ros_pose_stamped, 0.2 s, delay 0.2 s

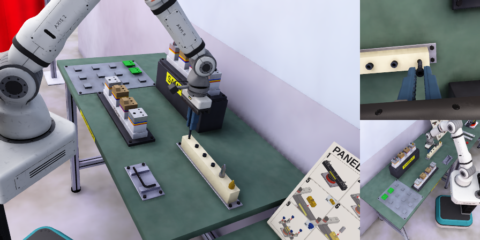R 400 -382 99, 0 0 -100, 55 84 0, 12. Base. Camera -458 -724 691, 77 35 -53, 48 -87 13
pose: {position: {x: 0.4004, y: -0.3822, z: 0.0988}, orientation: {x: -0.285, y: -0.959, z: 0.001, w: 0.001}}
gripper: {position: 0.0116}
base: {forward: 0.0000, left: 0.0000, turn_left: 0.000}

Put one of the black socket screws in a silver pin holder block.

pose: {position: {x: 0.4164, y: -0.3221, z: 0.1396}, orientation: {x: -0.285, y: -0.959, z: 0.001, w: 0.002}}
gripper: {position: 0.0002}
base: {forward: -0.0001, left: 0.0000, turn_left: -0.001}
